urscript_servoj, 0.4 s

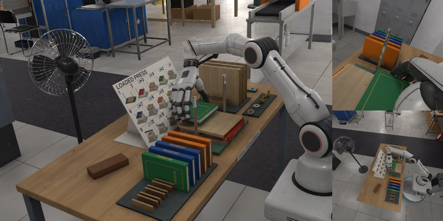R joints 23 45 58 -20 137 -158, 595 -120 95, -30 5 -95, -1 100 6, 136, tips 21 -28 168, 30 162 169, 6 162 170, -18 163 165, -40 153 142. Torso joints 425. Base. Camera -136 1120 762, 53 -74 -41, -83 -56 -8
servoj([0.3968, 0.7840, 1.0196, -0.3514, 2.3834, -2.7570])
rq_move(0)
set_thumb([0.021, -0.028, 0.168])
set_index([0.030, 0.162, 0.169])
set_middle([0.006, 0.162, 0.170])
set_ring([-0.018, 0.163, 0.165])
set_little([-0.040, 0.153, 0.142])
set_torso([0.425])
set_base([0.000, 0.000, 0.0000])

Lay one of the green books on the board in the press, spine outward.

servoj([0.3938, 0.7886, 1.0223, -0.3504, 2.3756, -2.7489])
set_thumb([0.018, 0.001, 0.175])
set_index([0.030, 0.141, 0.176])
set_middle([0.006, 0.150, 0.173])
set_ring([-0.017, 0.154, 0.168])
